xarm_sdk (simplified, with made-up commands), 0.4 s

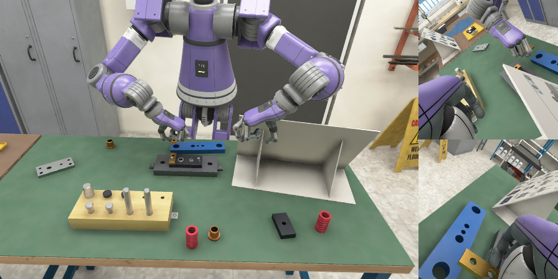R 327 -37 69, 0 0 -100, -20 98 0, 8, tips 18 31 107, 18 62 108, 6 45 62, -10 44 55. L 459 240 198, 0 0 -100, -9 100 0, 35, tips 15 -13 110, 15 -81 111, 7 -44 75, -10 -41 66. Base. Camera 1127 222 632, -83 -14 -55, -18 98 3
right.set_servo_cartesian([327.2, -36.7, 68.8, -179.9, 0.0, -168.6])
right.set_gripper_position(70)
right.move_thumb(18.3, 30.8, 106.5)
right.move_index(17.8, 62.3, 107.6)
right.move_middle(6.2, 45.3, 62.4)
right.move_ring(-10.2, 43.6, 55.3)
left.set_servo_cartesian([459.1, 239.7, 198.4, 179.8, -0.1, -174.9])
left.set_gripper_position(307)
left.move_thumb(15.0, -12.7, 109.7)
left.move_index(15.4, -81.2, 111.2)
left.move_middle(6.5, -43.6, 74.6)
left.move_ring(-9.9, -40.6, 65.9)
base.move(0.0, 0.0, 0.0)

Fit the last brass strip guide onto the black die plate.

right.set_servo_cartesian([366.0, 39.8, 80.6, -179.9, -0.3, -169.4])
right.set_gripper_position(0)
right.move_thumb(18.5, 42.4, 101.0)
right.move_index(19.9, 49.4, 100.6)
right.move_middle(6.2, 44.5, 62.8)
right.move_ring(-10.1, 43.7, 55.3)
left.set_servo_cartesian([459.0, 239.5, 198.1, 179.8, -0.1, -174.8])
left.set_gripper_position(310)
left.move_thumb(14.5, -12.6, 110.3)
left.move_index(15.5, -81.1, 111.2)
left.move_middle(6.6, -43.7, 74.7)
left.move_ring(-9.9, -40.6, 65.6)
base.move(0.0, -0.2, 0.0)
